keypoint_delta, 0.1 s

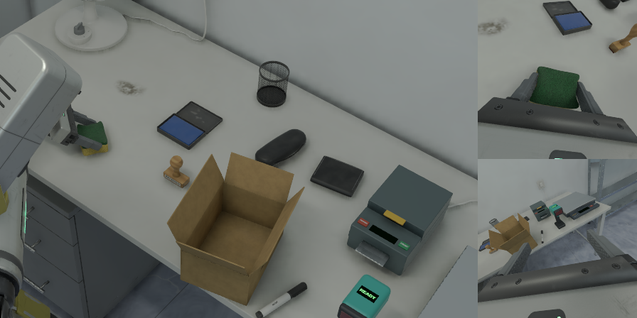R -29 1172 630, 79 33 52, 53 5 -85, 110. L -286 1439 1428, 73 64 22, 29 0 -96, 73. Camera 2250, 4 73 69, 100 -6 0

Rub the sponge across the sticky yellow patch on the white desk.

R500500500 L492488500499500503501500494
